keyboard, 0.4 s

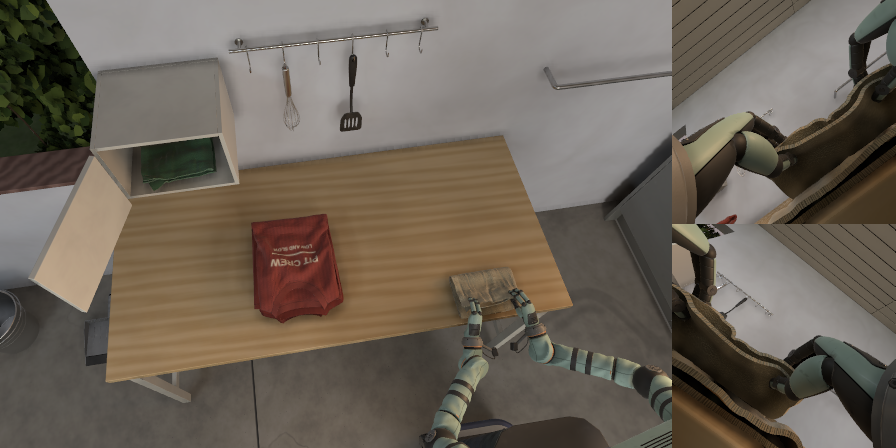R 589 1480 511, -35 37 86, -6 -93 37, 1, tips 15 34 104, 18 47 105, 5 47 105. L 453 1480 483, 6 37 93, 6 93 -37, 0, tips 13 -35 103, 18 -47 105, 3 -47 105. Base. Camera 2335, 0 89 46, 100 0 0

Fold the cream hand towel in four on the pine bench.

R> d2 f13 s9 i2 x1 thumb 0 1 0 middle 0 -1 -1 L> d2 f13 s9 i2 j1
